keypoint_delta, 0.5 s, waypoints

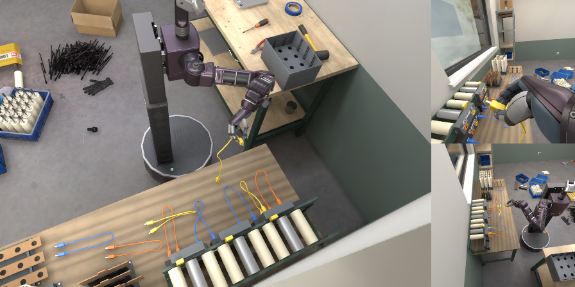R 172 1015 589, 18 71 -68, -97 0 -26, 10, tips 12 27 104, 20 50 105, 5 50 105, -9 36 47, -18 35 43. Base. Camera 2232, 7 87 49, 100 -8 0

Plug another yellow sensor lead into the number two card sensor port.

R500500500490499497510499503t502512496i499495498m500492496r500499500l500500500 B500500500
